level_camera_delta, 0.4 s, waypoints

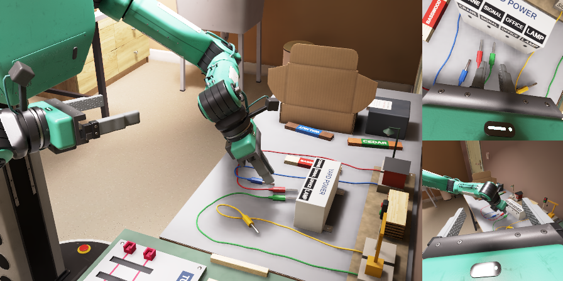R -165 328 696, 77 7 64, 64 -10 -76, 110. L 125 574 870, 53 85 -5, -11 1 -99, 24. Camera 645, 0 49 87, 100 1 0

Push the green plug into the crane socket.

R500500500500500500500 L519558498500498500500
